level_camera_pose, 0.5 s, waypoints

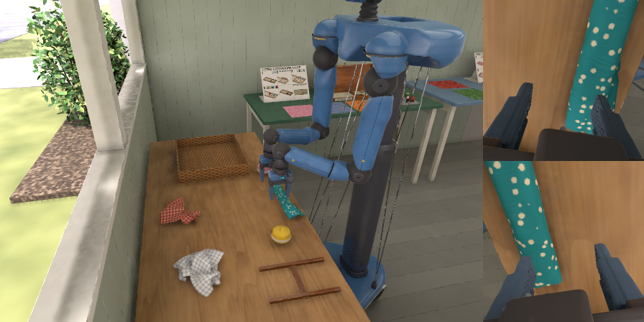R 124 851 1393, -1 100 0, -98 -1 -21, 66. L 157 851 1242, 0 100 1, 98 0 21, 66. Base. Camera 929, -1 48 88, 100 2 0
R531713598499600500402499479066 L539713561500600501598500521066 B500500500

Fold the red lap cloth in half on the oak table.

R531713598500600500402500479066 L539713561500600500598500521066 B559500499
